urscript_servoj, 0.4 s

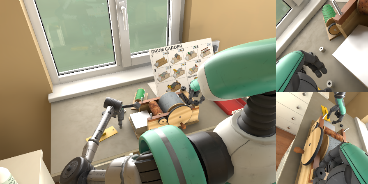R joints 55 54 -51 101 93 -71 -39, 472 -165 987, -1 -1 -100, 26 96 -1, 11, tips 16 29 124, 15 67 125, 7 44 70, -10 40 63, -21 40 57. L joints 44 44 -47 93 43 -61 22, 570 204 896, 0 3 -100, -96 27 1, 30, tips 15 -25 124, 23 -69 125, 6 -69 125, -10 -40 66, -21 -39 60. Torso joints 315. Base. Camera -216 330 1655, 77 -23 -59, -32 -95 -5
servoj([0.9634, 0.9510, -0.8911, 1.7692, 1.6209, -1.2377, -0.6753]) # right
rq_move(226) # right
set_thumb([0.016, 0.029, 0.124]) # right
set_index([0.015, 0.067, 0.125]) # right
set_middle([0.007, 0.044, 0.070]) # right
set_ring([-0.010, 0.040, 0.063]) # right
set_little([-0.021, 0.040, 0.057]) # right
servoj([0.7719, 0.7631, -0.8278, 1.6226, 0.7477, -1.0677, 0.3827]) # left
rq_move(176) # left
set_thumb([0.015, -0.025, 0.124]) # left
set_index([0.023, -0.069, 0.125]) # left
set_middle([0.006, -0.069, 0.125]) # left
set_ring([-0.010, -0.040, 0.066]) # left
set_little([-0.021, -0.039, 0.060]) # left
set_torso([0.315])
set_base([0.000, 0.000, 0.0000])

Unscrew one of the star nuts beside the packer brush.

servoj([0.9636, 0.9504, -0.8915, 1.7683, 1.6204, -1.2377, -0.6756]) # right
rq_move(255) # right
set_thumb([0.008, 0.042, 0.122]) # right
set_index([0.022, 0.054, 0.122]) # right
set_middle([0.007, 0.044, 0.069]) # right
set_ring([-0.010, -0.040, 0.065]) # left
set_base([0.000, 0.000, 0.0002])
